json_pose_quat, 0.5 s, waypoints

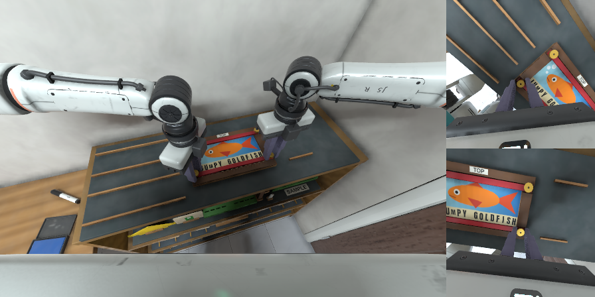R 436 -151 48, 0 0 -100, 29 -96 0, 20. L 371 82 49, 0 -1 -100, 94 -33 1, 28. Base. Head 0 54. Camera 143 0 486, 58 0 -81, 0 -100 0
{"right": {"position": [0.436, -0.151, 0.048], "rotation": [0.000, 0.989, 0.145, -0.001], "gripper": 0.020}, "left": {"position": [0.371, 0.082, 0.049], "rotation": [0.003, 0.816, 0.578, 0.000], "gripper": 0.028}, "base": [0.000, 0.000, 0.000], "head": [-0.001, 0.948]}

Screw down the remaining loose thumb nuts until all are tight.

{"right": {"rotation": [0.000, 0.986, 0.169, -0.001], "gripper": 0.018}, "left": {"rotation": [0.002, 0.801, 0.598, 0.000], "gripper": 0.018}, "head": [-0.003, 0.946]}
